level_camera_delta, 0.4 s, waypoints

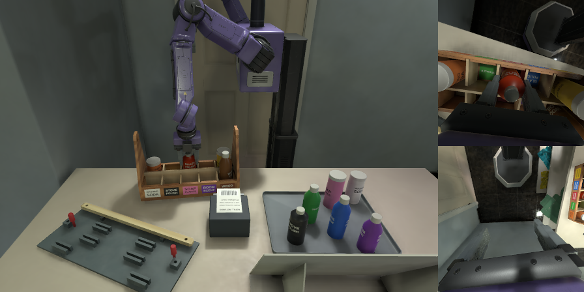R -130 219 1340, 0 100 0, 13 0 -99, 94. L -119 549 872, -2 99 16, 99 0 10, 47. Base. Camera 640, 0 49 87, 100 1 0

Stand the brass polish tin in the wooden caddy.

R500500501 L500513499500500500490 B500500500
